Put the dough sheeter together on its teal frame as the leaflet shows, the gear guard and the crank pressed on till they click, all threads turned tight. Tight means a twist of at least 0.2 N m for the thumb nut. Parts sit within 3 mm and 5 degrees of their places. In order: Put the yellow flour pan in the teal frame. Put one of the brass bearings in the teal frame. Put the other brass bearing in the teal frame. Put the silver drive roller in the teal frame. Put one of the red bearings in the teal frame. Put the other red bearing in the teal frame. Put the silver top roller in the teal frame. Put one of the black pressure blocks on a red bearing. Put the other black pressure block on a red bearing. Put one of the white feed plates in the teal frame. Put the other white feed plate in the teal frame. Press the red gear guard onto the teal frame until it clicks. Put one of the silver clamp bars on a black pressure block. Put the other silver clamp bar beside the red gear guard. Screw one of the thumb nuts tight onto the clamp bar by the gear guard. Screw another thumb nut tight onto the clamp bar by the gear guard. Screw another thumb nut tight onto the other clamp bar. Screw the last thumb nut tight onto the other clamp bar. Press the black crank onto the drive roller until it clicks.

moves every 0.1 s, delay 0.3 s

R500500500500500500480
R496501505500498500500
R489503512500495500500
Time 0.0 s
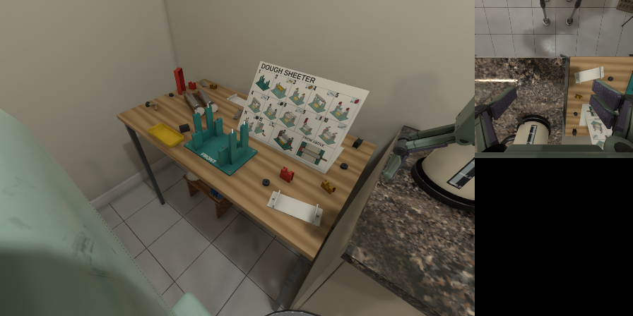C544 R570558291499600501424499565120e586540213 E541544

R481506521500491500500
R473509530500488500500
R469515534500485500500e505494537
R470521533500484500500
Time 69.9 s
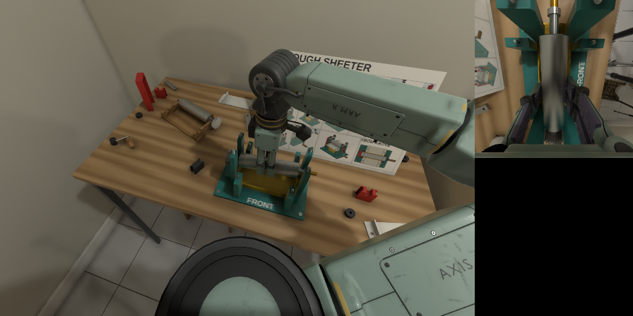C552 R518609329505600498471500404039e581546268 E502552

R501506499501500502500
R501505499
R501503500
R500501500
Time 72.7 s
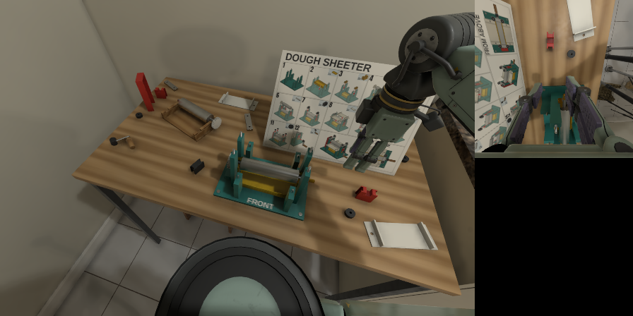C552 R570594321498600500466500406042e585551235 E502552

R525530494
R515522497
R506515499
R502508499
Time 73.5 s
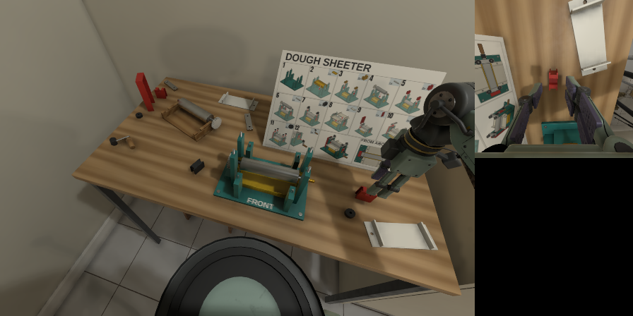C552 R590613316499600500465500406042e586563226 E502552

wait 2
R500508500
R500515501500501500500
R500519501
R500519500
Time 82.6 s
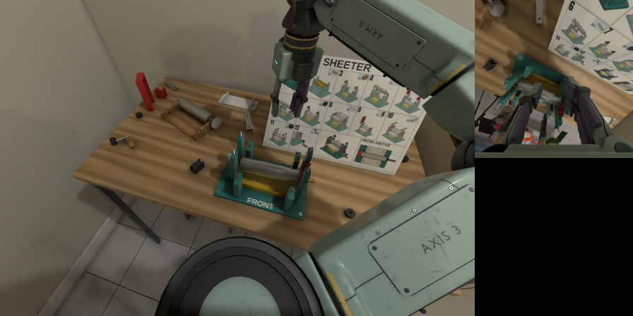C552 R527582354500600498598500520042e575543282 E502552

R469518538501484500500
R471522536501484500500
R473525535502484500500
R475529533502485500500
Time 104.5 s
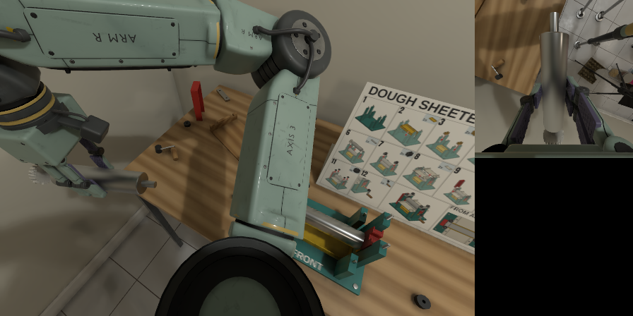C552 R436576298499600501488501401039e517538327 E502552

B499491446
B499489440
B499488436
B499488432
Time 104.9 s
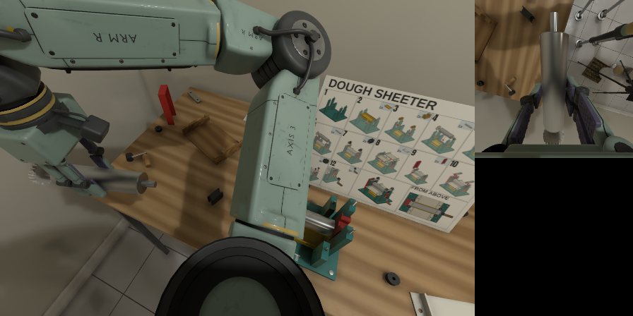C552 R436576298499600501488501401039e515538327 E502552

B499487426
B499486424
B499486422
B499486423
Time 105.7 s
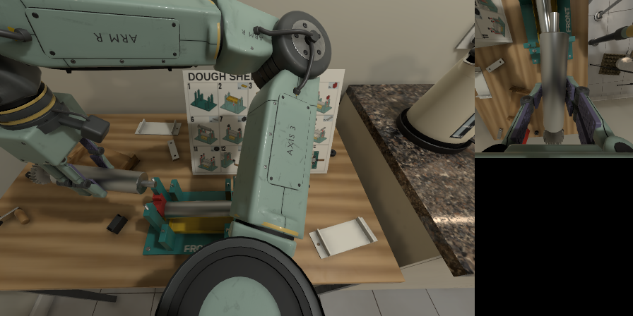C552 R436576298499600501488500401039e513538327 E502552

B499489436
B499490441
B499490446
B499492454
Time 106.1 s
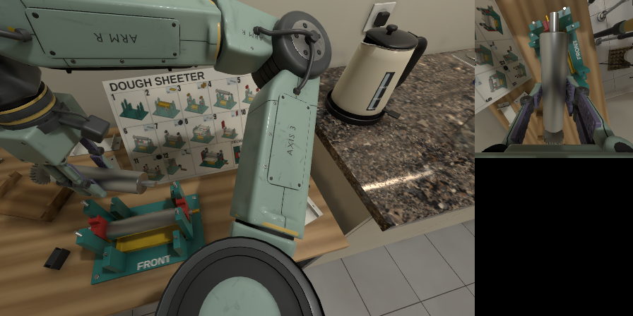C552 R436576298499600501488500401039e514538327 E502552

B500493462
B500495471
B500496479
B500498487
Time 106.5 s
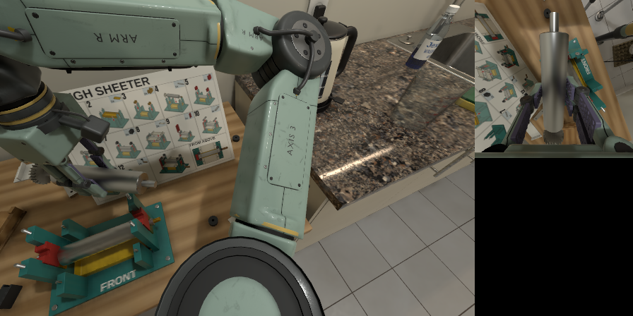C552 R435576298499600501488500401039e516538327 E502552

hold
hold
hold
hold
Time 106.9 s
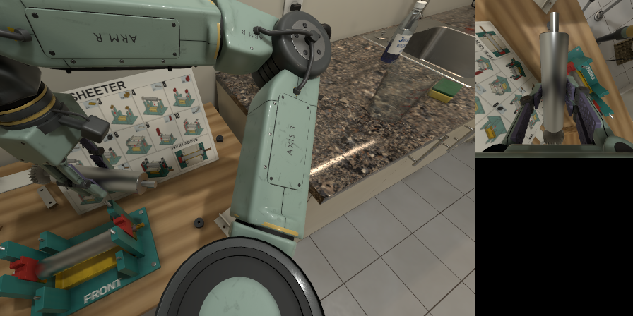C552 R435576298499600501488501401039e518538327 E502552

hold
R496496494500496500500
R491494487500492500500
R484493480500487500500
R478493475500483500500
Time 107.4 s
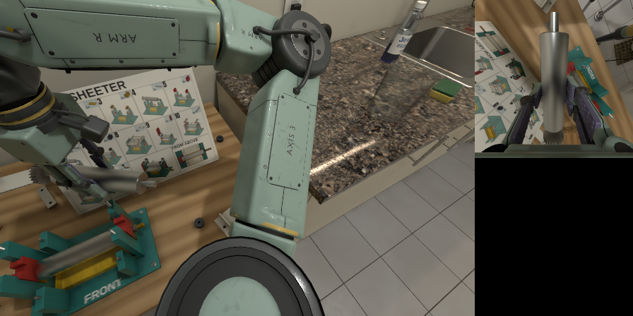C552 R435576298499600501488501401039e518538326 E502552

R476496473500481500500
R476499474500481500500e458505504
R478505477500482500500e457515506
R479512478500482500500e461517505
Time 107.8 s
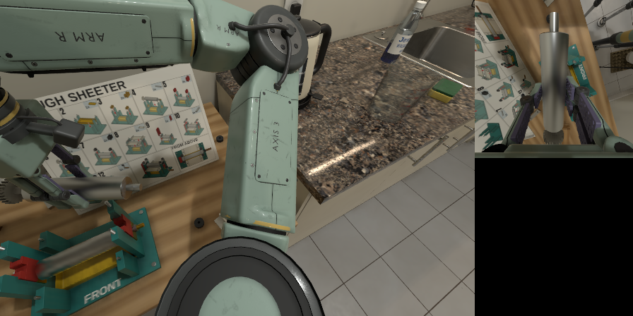C552 R429574290499600501507501400039e508537328 E502552

R485520484500485500500e474514503
R490525489500488501500e485514504
R495521495500493501500e493512504
R498513498500497500500e498508503
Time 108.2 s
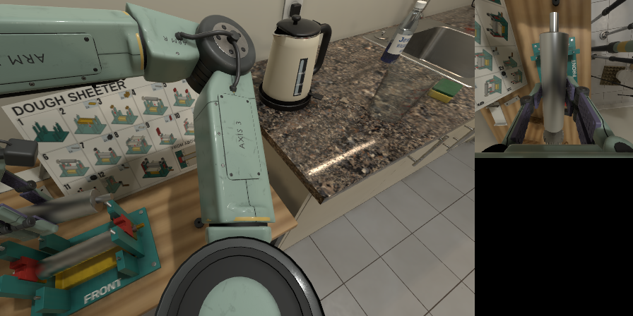C552 R419577279500600501535501406039e489541329 E502552

R500506500e501503501
R500502500
R500500500
hold
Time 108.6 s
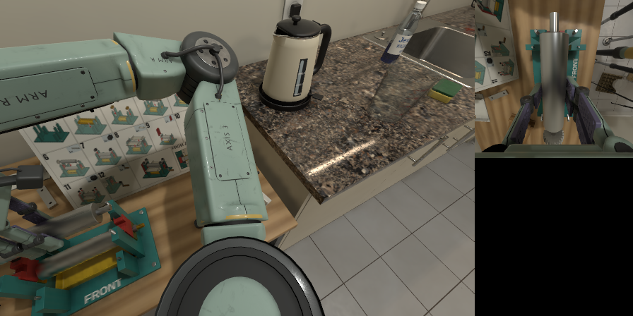C552 R416587276499600501546501411039e484546331 E502552

hold
hold
hold
hold
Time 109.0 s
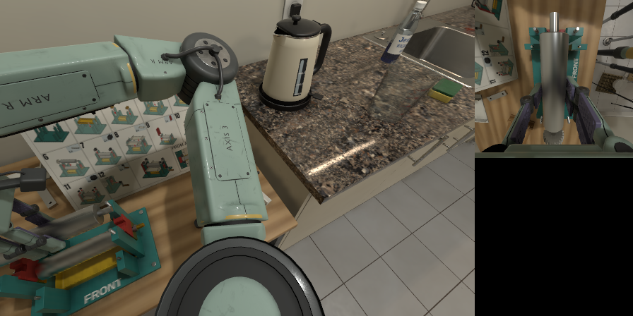C552 R416588276499600501546501411039e485547331 E502552

hold
R501504499501500498500
R501511499502500496500
R500513499502500495500
R500511499501500496500
R501508499501500498500
R500506499
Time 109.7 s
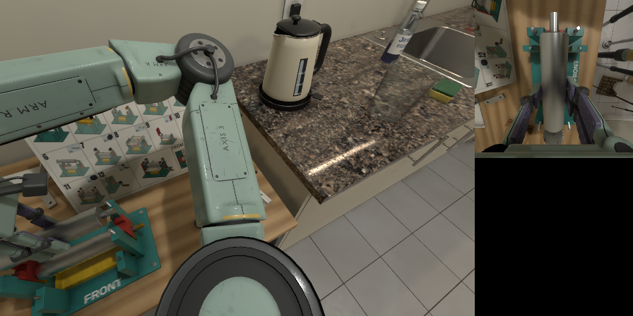C552 R416592276504600503546501411039e483547331 E502552

R500504500
R500503500
R498501499
R497500498
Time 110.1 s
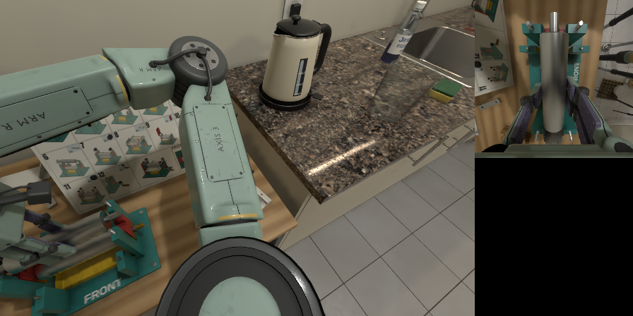C552 R416596276506600504546500411039e480548331 E502552

R498500498
R499500499
R500502500499500501500
R501503500498500503500
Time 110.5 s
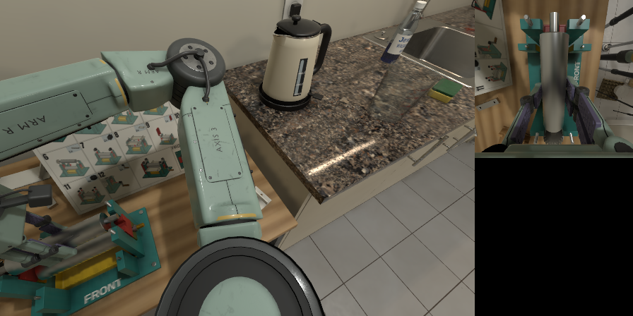C552 R415598275507600504546500411039e480548331 E502552

R502505501498500504500
R503505501498500504500
R502506501
R501506501499500502500
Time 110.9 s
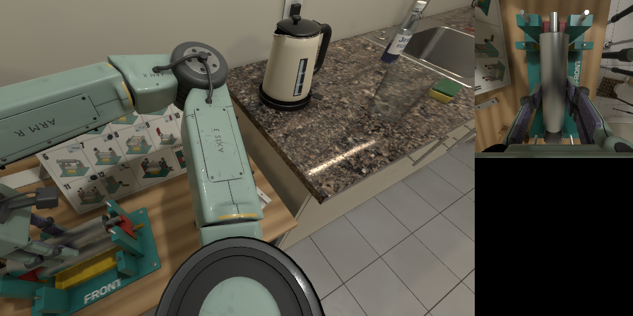C552 R415600275504600502546500411039e481550331 E502552

R501505500
R501504500
hold
R500499500
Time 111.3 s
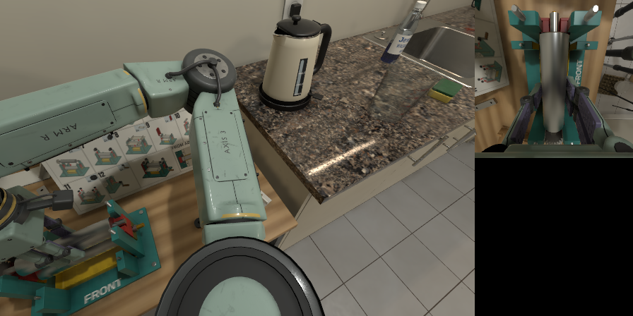C552 R416603276500600500546500411039e484554333 E502552

hold
hold
R500500500500500500513
hold
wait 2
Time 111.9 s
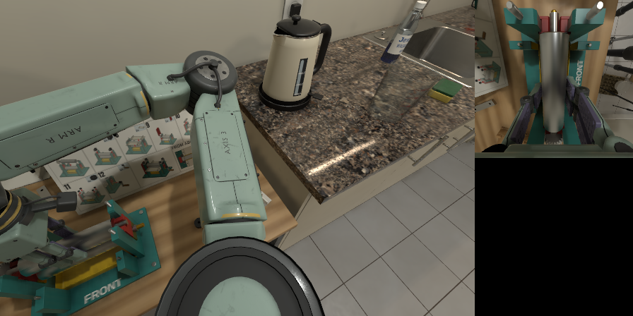C552 R416604276500600500546500411039e485555333 E502552

hold
hold
R500494500
R500483500
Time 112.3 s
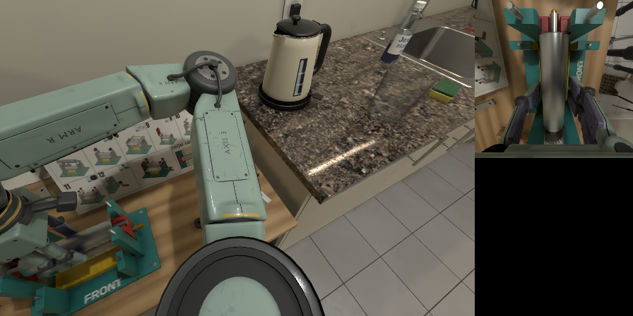C552 R416604276499600500546500411052e485555333 E502552

R498470499500503500500
R496459497500508500500
R493458496500512500500
R490466494500516500500e493471488
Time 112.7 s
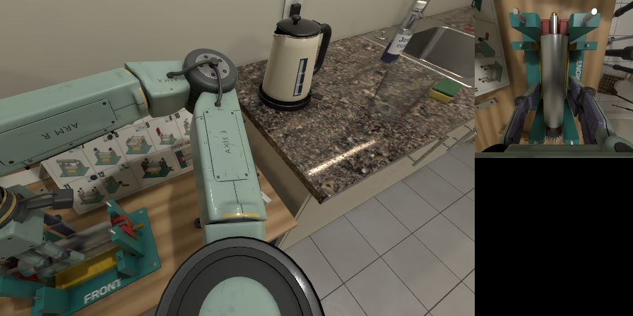C552 R416601276499600500546500411052e485553333 E502552

R487477492500519500500
R485486492500519500500
R484491492500519500490e485490491
R483493491500519500500e479499493
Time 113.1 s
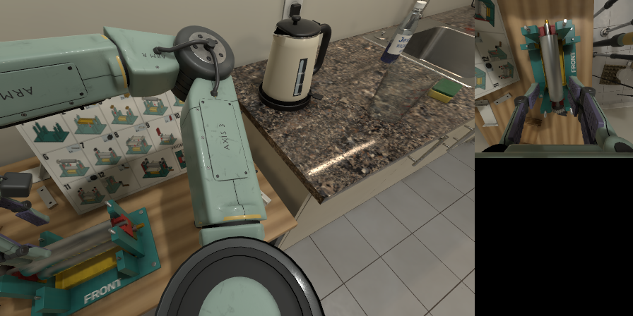C552 R413584274499600500530500405052e482542329 E502552

R483495490500519500500e480498493
R482496490500519501500e483494491
R482497490500519501500e480501493
R482498490500519501500e479502493
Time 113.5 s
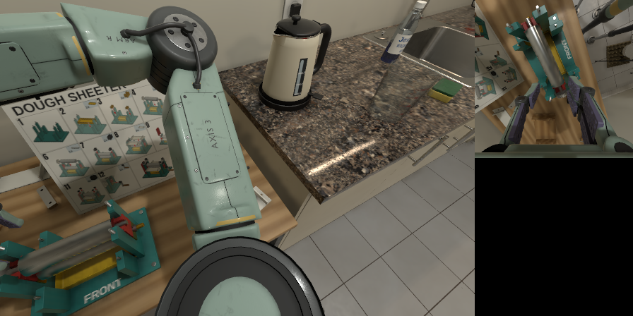C552 R406579270500600500501500400048e475537325 E502552

R482500490500518501500e483496491
R482501489500518501500e482501492
R482502489500519500500e479507493
R482505490500519500500
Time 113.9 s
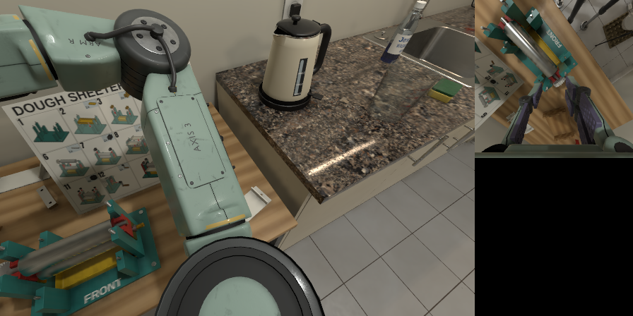C552 R398578266500600500471500404042e467536321 E502552

R481507490500519501500
R481509489500519501500e485499490
R481512489500518501500e480511493
R482516490500518501500e480514494
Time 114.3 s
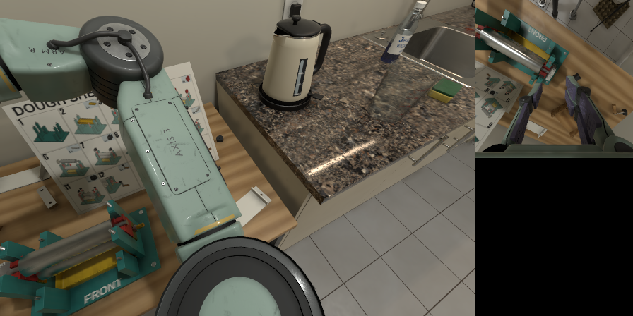C552 R390579261500600500445500416042e458537317 E502552

R483519490500519500500
R484522490500519500500
R485524491500519501500
R486528491500519501500
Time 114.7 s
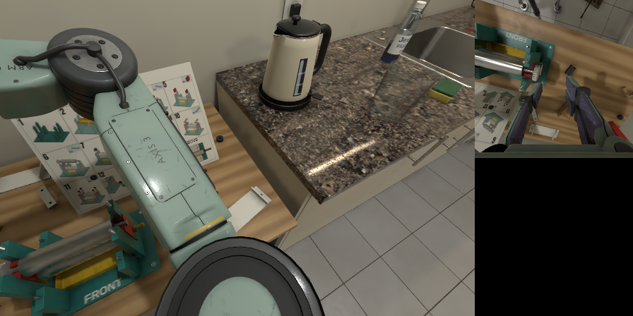C552 R382584256500600500424500435042e450539313 E502552

R487530492500518501500
R489532493499518501500
R491533493499518501500
R492532494500515501500
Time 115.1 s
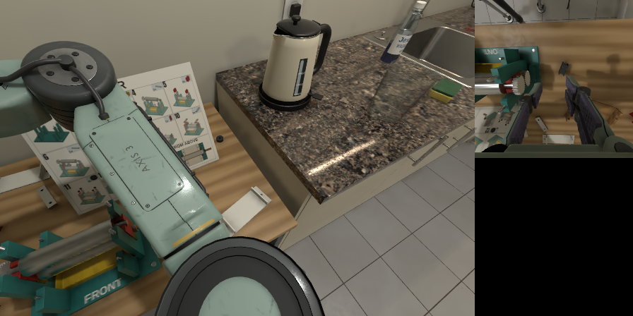C552 R375595252500600500408500461042e444542310 E502552

R494527495500511501500
R496518498500506501500
R498511499500503500500
R500506500
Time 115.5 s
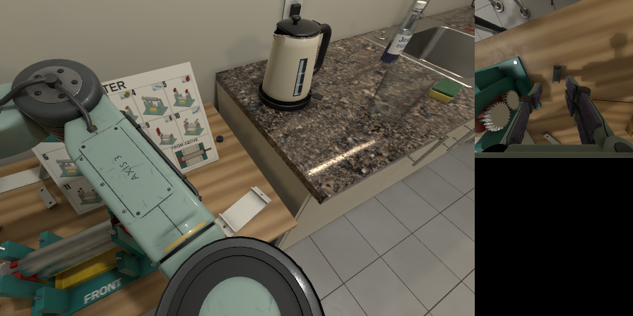C552 R370610249500600500401500486042e439547308 E502552

R500503500
R500501500
hold
hold
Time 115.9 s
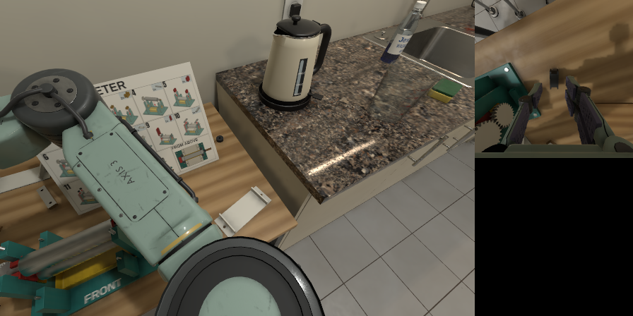C552 R369616248500600500400500492042e438549308 E502552

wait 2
R500507499
R500514499
R500517499500499500500
R500516500
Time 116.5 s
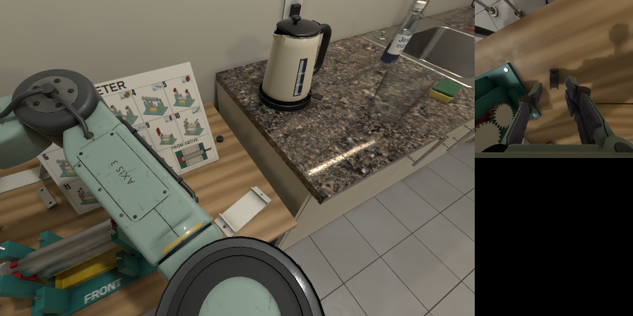C552 R369616248500600500400500492042e438549308 E502552

R500512500
R500507500499500500468
R500505500
R500503500
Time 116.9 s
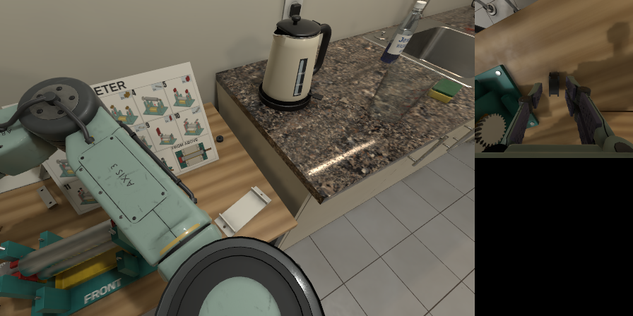C552 R369624248500600500400500491042e436552308 E502552

hold
hold
hold
hold
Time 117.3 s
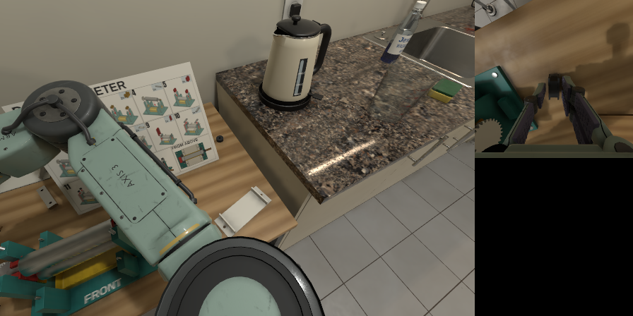C552 R369625248500600499400500491025e436554308 E502552

hold
hold
R501489501
R502476502500498500500
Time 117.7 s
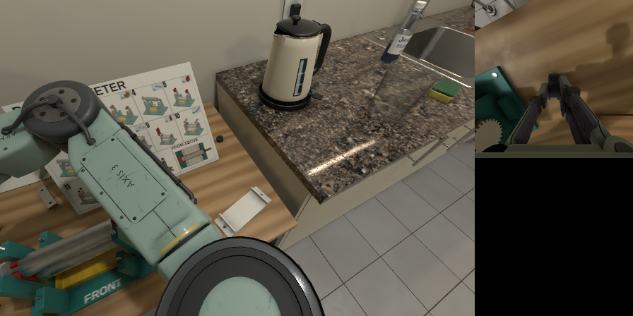C552 R369625248500600499400500491018e436554308 E502552

R507461504500495500500
R512453507500493500500
R517451510500491500500e517486509
R519451512501489499500e516494511
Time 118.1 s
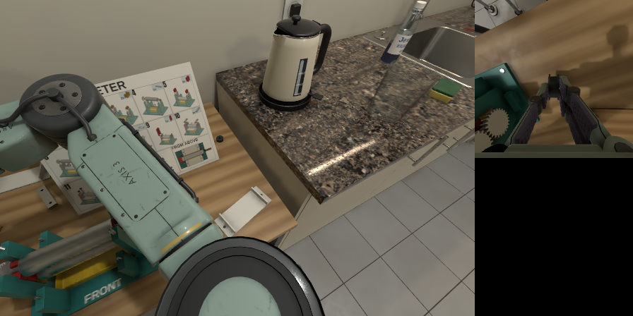C552 R370618249500600499401500489018e438551309 E502552

R521452514501488499500e517491510
R524453515500488499500
R528459518500489499500
R533466521500489499500
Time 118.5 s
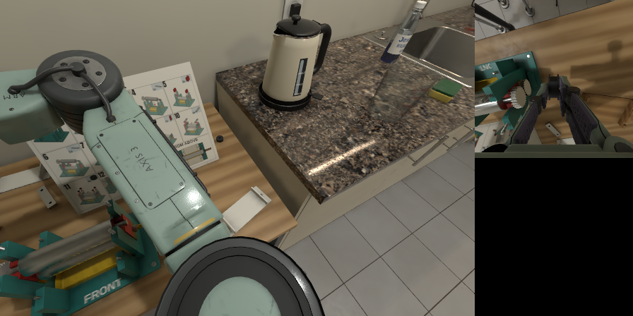C552 R378596253499600500403499474018e445545312 E502552

R532487521500490499500
R528506518500493499500
R517513511500496499500
R507512505
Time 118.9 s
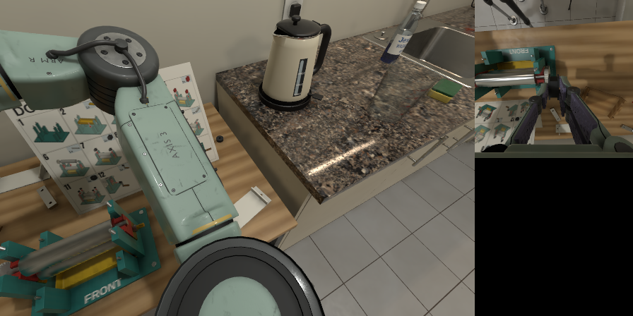C552 R390580261498600499409498459018e456540318 E502552

R501509501
R500506500
hold
hold
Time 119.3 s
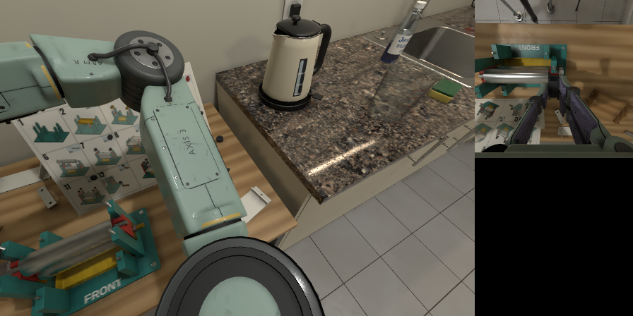C552 R397585266499600499411499454018e464543323 E502552

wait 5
R500502500500500499500
R500505500499500499500
R500507500
R500507500
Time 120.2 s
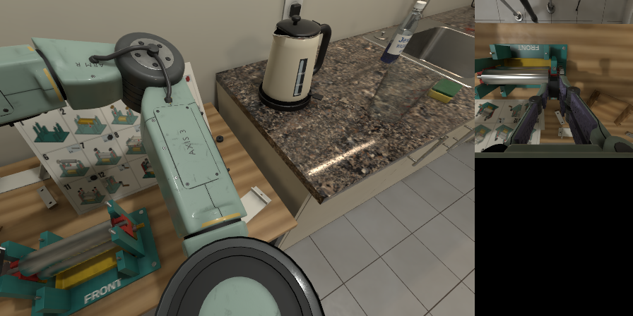C552 R397586266499600499411499454018e464544324 E502552

hold
R499502500
R499503500
R500504500
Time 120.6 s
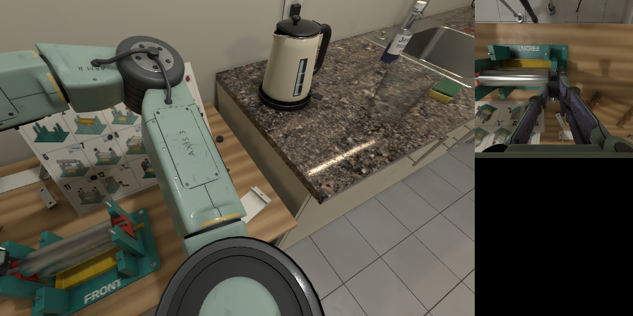C552 R397588265500600499411499454018e464545324 E502552

hold
hold
hold
R500504500
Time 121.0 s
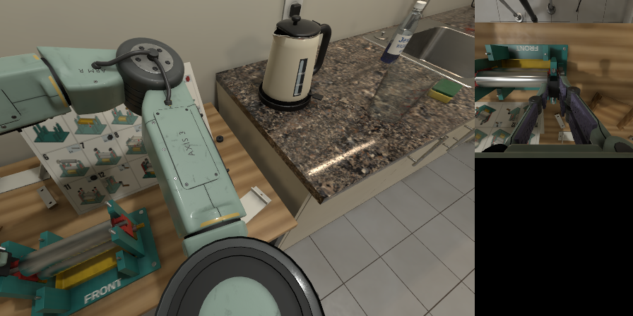C552 R397590265500600499411499454018e464546324 E502552

R500508500
R500510500
R500510500
R500509500
